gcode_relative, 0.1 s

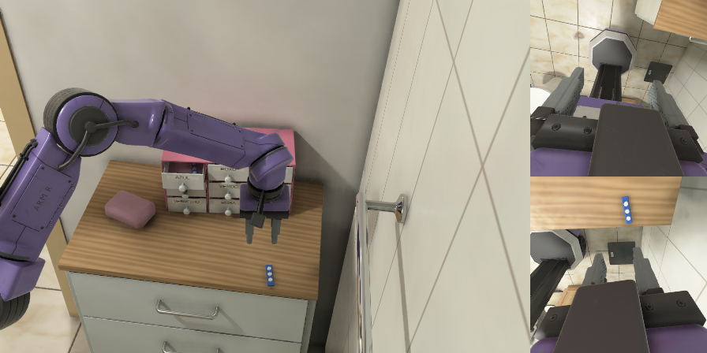R 406 -615 170, -1 1 -100, 15 -99 -1, 40. L 359 -11 403, 0 0 -100, 0 -100 0, 94. Camera -359 -672 1020, 74 6 -67, 11 -99 4

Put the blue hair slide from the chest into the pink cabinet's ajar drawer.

T1 G91 G1 X2.3 Y-4.7 Z-19.4 A0.0 B0.0 C0.4 S40.1
